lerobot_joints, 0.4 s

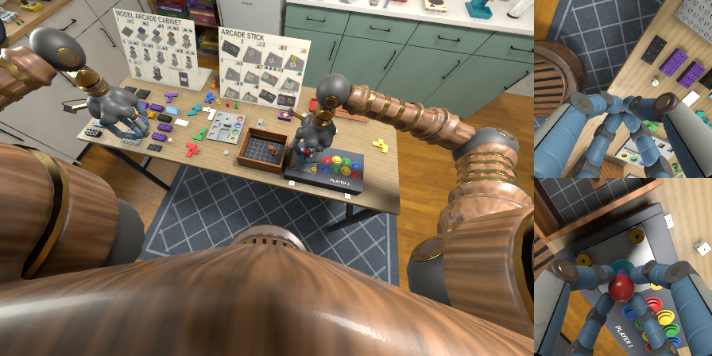R joints 46 71 -92 130 74 -100 161, 488 -110 912, -1 0 -100, 20 -98 0, 34, tips 0 -29 179, 26 0 178, -1 24 178, -28 -1 179. L joints 95 88 -89 126 89 -92 -79, 454 519 988, 0 0 -100, 35 94 0, 5, tips 0 12 178, 13 0 177, 0 -12 178, -11 0 178. Torso joints 296. Base. Camera 85 17 1521, 41 4 -91, 11 -99 1
{"right_j1.pos": 46.5, "right_j2.pos": 71.2, "right_j3.pos": -92.5, "right_j4.pos": 130.2, "right_j5.pos": 74.5, "right_j6.pos": -99.7, "right_j7.pos": 161.0, "right_grip.pos": 17, "right_thumb_x.pos": 0.0, "right_thumb_y.pos": -28.8, "right_thumb_z.pos": 178.9, "right_index_x.pos": 26.4, "right_index_y.pos": -0.3, "right_index_z.pos": 177.9, "right_middle_x.pos": -0.6, "right_middle_y.pos": 24.4, "right_middle_z.pos": 178.4, "right_ring_x.pos": -27.6, "right_ring_y.pos": -1.3, "right_ring_z.pos": 179.1, "left_j1.pos": 94.9, "left_j2.pos": 87.9, "left_j3.pos": -89.3, "left_j4.pos": 126.3, "left_j5.pos": 88.6, "left_j6.pos": -92.0, "left_j7.pos": -79.2, "left_grip.pos": 2, "left_thumb_x.pos": 0.0, "left_thumb_y.pos": 12.4, "left_thumb_z.pos": 178.4, "left_index_x.pos": 12.6, "left_index_y.pos": 0.1, "left_index_z.pos": 177.3, "left_middle_x.pos": 0.4, "left_middle_y.pos": -11.8, "left_middle_z.pos": 177.9, "left_ring_x.pos": -11.2, "left_ring_y.pos": 0.2, "left_ring_z.pos": 177.8, "t1.pos": 296.4, "forward.pos": 0.0, "left.pos": 0.0, "turn_left.pos": 0.0}

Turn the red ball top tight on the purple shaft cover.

{"right_j1.pos": 46.1, "right_j2.pos": 73.3, "right_j3.pos": -93.6, "right_j4.pos": 130.2, "right_j5.pos": 75.2, "right_j6.pos": -97.7, "right_j7.pos": 144.9, "right_grip.pos": 22, "right_thumb_x.pos": 0.0, "right_thumb_y.pos": -32.1, "right_thumb_z.pos": 179.3, "right_index_x.pos": 32.0, "right_index_y.pos": -0.3, "right_index_z.pos": 178.5, "right_middle_x.pos": -0.6, "right_middle_y.pos": 31.1, "right_middle_z.pos": 178.7, "right_ring_x.pos": -31.7, "right_ring_y.pos": -0.8, "right_ring_z.pos": 179.4, "left_j1.pos": 94.9, "left_j2.pos": 87.9, "left_j3.pos": -89.3, "left_j4.pos": 126.2, "left_j5.pos": 88.6, "left_j6.pos": -92.0, "left_j7.pos": -79.2, "left_grip.pos": 0, "left_thumb_x.pos": 0.0, "left_thumb_y.pos": 10.2, "left_thumb_z.pos": 176.9, "left_index_x.pos": 10.3, "left_index_y.pos": 0.1, "left_index_z.pos": 176.9, "left_middle_x.pos": 0.5, "left_middle_y.pos": -8.9, "left_middle_z.pos": 176.5, "left_ring_x.pos": -8.3, "left_ring_y.pos": 0.3, "left_ring_z.pos": 176.3, "t1.pos": 296.6, "forward.pos": 0.0, "left.pos": 0.0, "turn_left.pos": 0.0}
